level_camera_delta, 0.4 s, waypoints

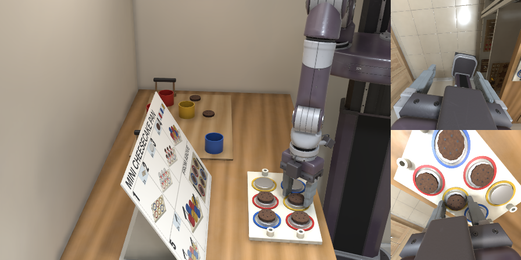R 267 698 943, 0 100 0, -70 0 71, 54. L 662 501 827, 0 100 0, -95 0 32, 94. Base. Camera 1594, 0 47 88, 100 0 0

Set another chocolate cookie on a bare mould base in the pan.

R499492500500500500500 L500500500500500500500 B500500500
